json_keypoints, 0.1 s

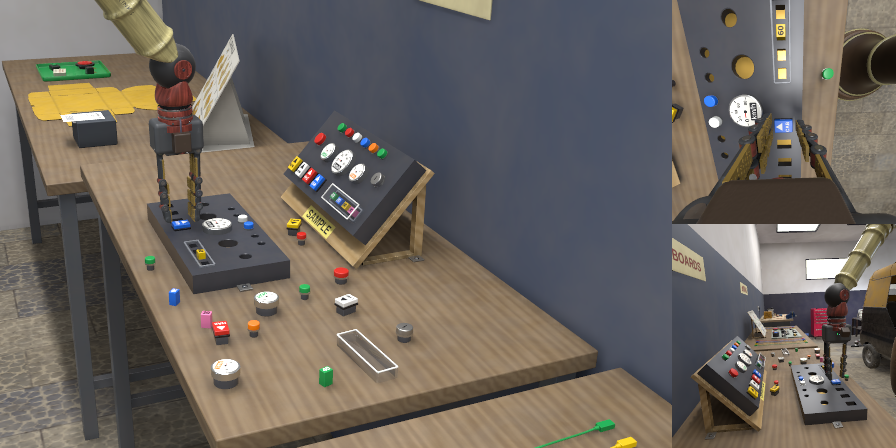R 594 -44 938, 0 0 -100, -95 32 0, 38. Camera -248 -1361 1545, 64 67 -38, 73 -68 2
{"arm": {"points": [594.0, -43.6, 1058.1, 621.8, -53.3, 938.2, 567.1, -34.9, 938.0]}}

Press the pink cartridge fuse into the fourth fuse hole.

{"arm": {"points": [575.5, -79.6, 1064.6, 597.4, -84.3, 944.7, 554.4, -75.9, 944.5]}}
